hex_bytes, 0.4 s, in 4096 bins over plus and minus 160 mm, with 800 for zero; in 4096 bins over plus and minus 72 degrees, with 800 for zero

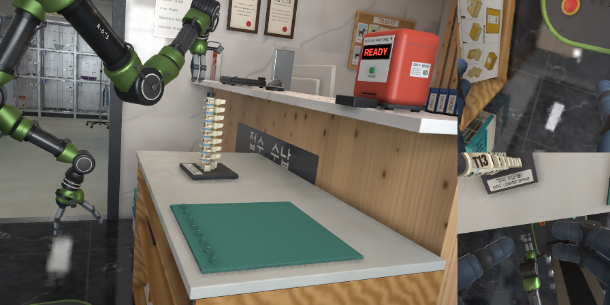R -110 31 1257, 0 100 0, 26 0 -97, 34, tips 0 -26 129, 12 25 131, -12 25 131. L -482 570 1211, 22 97 11, -87 24 -42, 126, tips 0 75 145, 12 -74 147, -12 -74 147. Base. Camera 1118, 2 21 98, 100 -9 0

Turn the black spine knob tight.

done
